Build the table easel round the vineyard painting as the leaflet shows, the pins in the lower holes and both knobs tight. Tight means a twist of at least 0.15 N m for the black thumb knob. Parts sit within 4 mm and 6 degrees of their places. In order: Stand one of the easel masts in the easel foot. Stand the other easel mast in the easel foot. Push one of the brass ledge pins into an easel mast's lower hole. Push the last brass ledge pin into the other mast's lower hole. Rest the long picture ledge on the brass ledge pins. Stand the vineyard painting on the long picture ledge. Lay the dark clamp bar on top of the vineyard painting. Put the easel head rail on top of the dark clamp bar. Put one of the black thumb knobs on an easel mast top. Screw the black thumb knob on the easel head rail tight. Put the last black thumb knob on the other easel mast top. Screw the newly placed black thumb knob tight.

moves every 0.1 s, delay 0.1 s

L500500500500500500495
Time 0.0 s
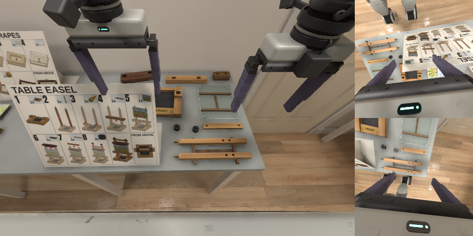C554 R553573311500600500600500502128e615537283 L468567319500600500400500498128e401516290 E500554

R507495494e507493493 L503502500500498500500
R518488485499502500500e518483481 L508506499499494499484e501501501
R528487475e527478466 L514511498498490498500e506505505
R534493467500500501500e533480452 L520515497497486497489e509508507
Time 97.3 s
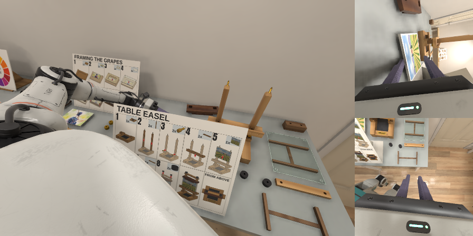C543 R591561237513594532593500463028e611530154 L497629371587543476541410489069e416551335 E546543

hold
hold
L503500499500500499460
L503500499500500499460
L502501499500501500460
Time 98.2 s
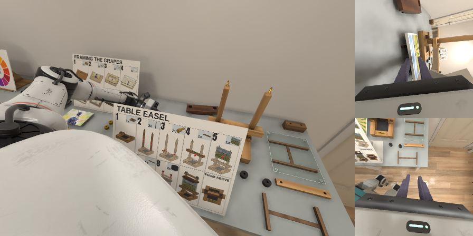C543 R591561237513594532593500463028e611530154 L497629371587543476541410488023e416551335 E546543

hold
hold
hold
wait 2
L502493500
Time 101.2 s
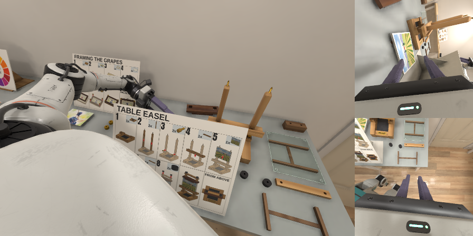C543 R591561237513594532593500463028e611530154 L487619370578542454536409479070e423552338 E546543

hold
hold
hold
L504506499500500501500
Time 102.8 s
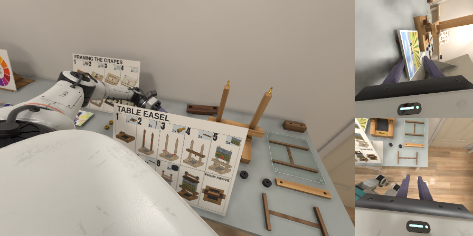C543 R591561237513594532593500463028e611530154 L496629366578544455538410478070e426556338 E546543

L503499498499500499500
L503497498
L502494499
L501492500
L501493500
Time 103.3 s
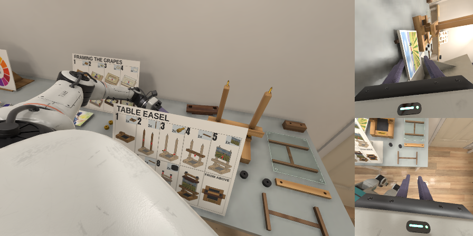C543 R591561237513594532593500463028e611530154 L497627365578543454537410479070e425555338 E546543

L500495500
hold
hold
L500500500500500500460
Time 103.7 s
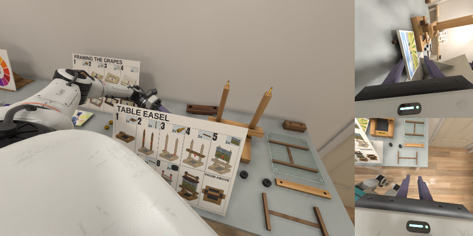C543 R591561237513594532593500463028e611530154 L497625365578543454537410479070e424554338 E546543

L500500499500500500460
L500500499500500500460
L500500500500500500460
L500500500500500500462
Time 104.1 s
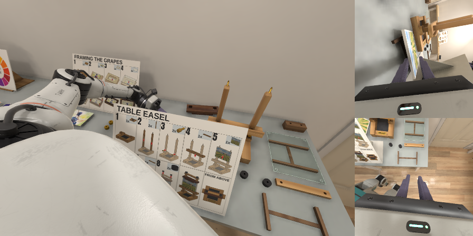C543 R591561237513594532593500463028e611530154 L497626365578543454537410479026e424554338 E546543

hold
hold
hold
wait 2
L502496499502500503500
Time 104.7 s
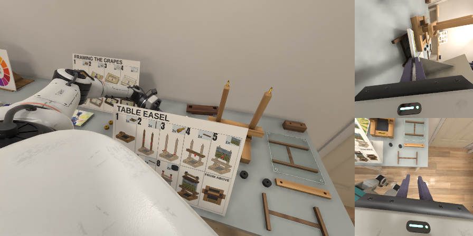C543 R591561237513594532593500463028e611530154 L497626365578543454537409479009e424554338 E546543

L504492498503500507500
L505488498505499510500
L507486497506498511500
L508485497507496511500
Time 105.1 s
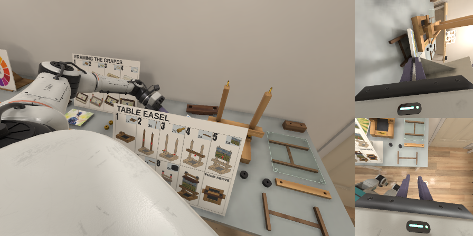C543 R591561237513594532593500463028e611530154 L499621364572556459550417474009e417546336 E546543

L508486497507495512500
L509487498506495512500
L510488498506495511500
L510489497506495511500
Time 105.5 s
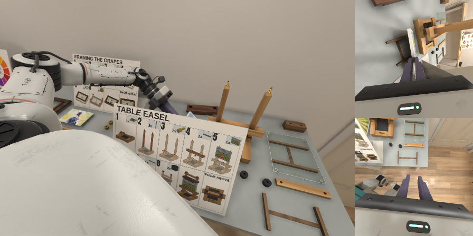C543 R591561237513594532593500463028e611530154 L504615363561574472568433470009e411541333 E546543

L511489497505495512500
Re500501500 L512491499505495512500e508491505
L513492499505495512500
L513492498505496513500
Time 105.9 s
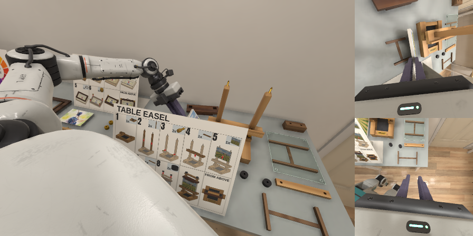C543 R591561237513594532593500463028e611531154 L509611362547586483582450471009e414538335 E546543

L513493498504496513500
L514494498504497513500
L514495497504498513500
L511496497504499511500
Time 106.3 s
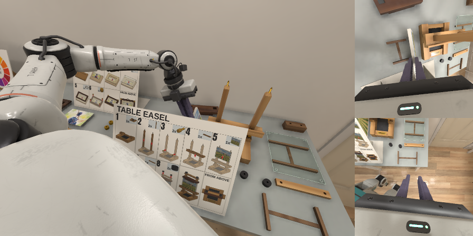C543 R591561237513594532593500463028e611531154 L515609361529595490591469472009e425534340 E546543

L508497498503499507500
L504499499501500503500
L501499499500500501500
hold
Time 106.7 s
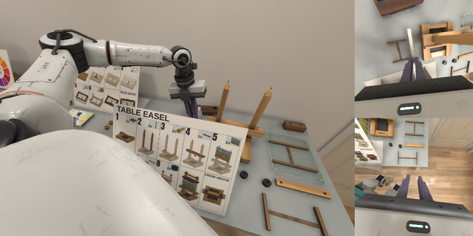C543 R591561237513594532593500463028e611531154 L517608361524597492593474472009e430533342 E546543

hold
L500500500500500500509
hold
L501502500
L501503500
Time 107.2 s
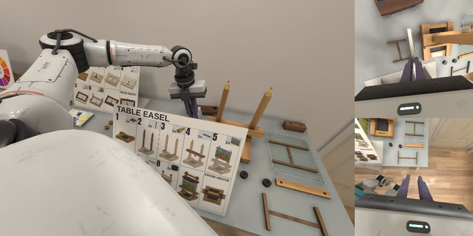C543 R591561237513594532593500463028e611531155 L517608361524597492593474472010e430533342 E546543

L501506500
L502509500
L501509499
L500508499
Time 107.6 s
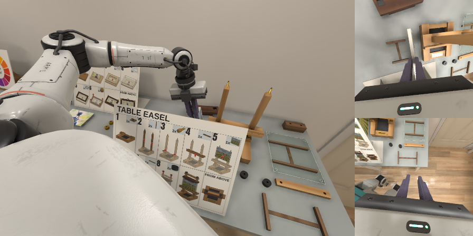C543 R591561237513594532593500463028e611531155 L518610361525597492592474472010e431533342 E546543

L500506500500500501509
hold
L499504500
hold
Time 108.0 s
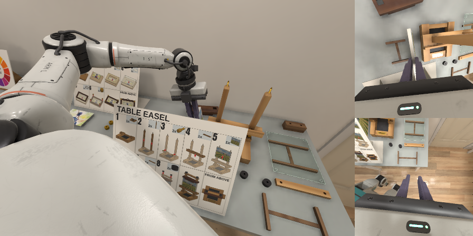C543 R591561237513594532593500463028e611531155 L518611361524597492593474472010e431533342 E546543

hold
hold
L500503499500500500490
hold
hold
